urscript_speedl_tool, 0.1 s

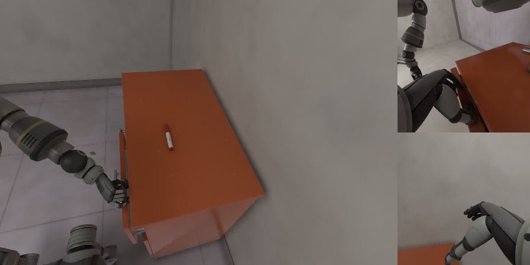R 77 416 -11, 16 35 92, 91 -41 0, 81, tips 13 -10 103, 18 89 104, 3 90 105, -11 90 102, -24 88 86. L -155 661 266, 84 48 24, -27 -1 96, 18, tips 15 -17 90, 14 -59 91, 5 -37 57, -9 -35 50, -19 -35 45. Camera 647, 9 76 64, 99 -12 0

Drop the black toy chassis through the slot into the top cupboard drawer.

speedl(in_tool([0.000, 0.000, 0.000, 0.00, 0.00, 0.00]), a=5) # right
rq_move(0) # right
set_thumb([0.000, 0.000, 0.000]) # right
set_index([0.000, 0.000, 0.000]) # right
set_middle([0.000, 0.000, 0.000]) # right
set_ring([0.000, 0.000, 0.000]) # right
set_little([0.000, 0.000, 0.000]) # right
speedl(in_tool([0.000, -0.003, -0.021, 0.00, 0.00, 0.00]), a=5) # left
rq_move(129) # left
set_thumb([-0.013, 0.055, 0.004]) # left
set_index([-0.005, -0.057, -0.010]) # left
set_middle([0.000, 0.006, 0.015]) # left
set_ring([0.000, -0.005, 0.009]) # left
set_little([-0.001, -0.009, 0.007]) # left
